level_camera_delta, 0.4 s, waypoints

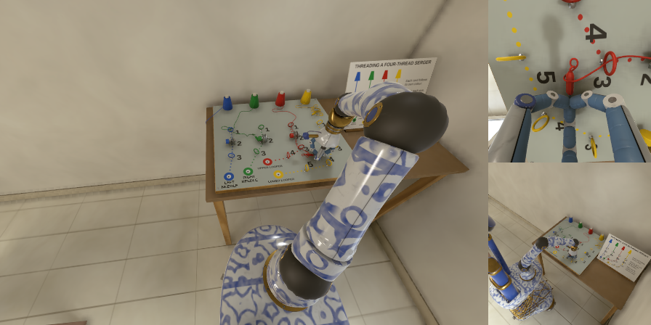R 312 574 495, -7 100 1, 45 3 89, 0, tips 0 -8 133, 7 5 133, -7 4 132. Base. Head -6 51. Camera 1366, 0 78 62, 100 0 0

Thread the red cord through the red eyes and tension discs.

R498496500t500503498i498498498m503498498 B500500500 E501500
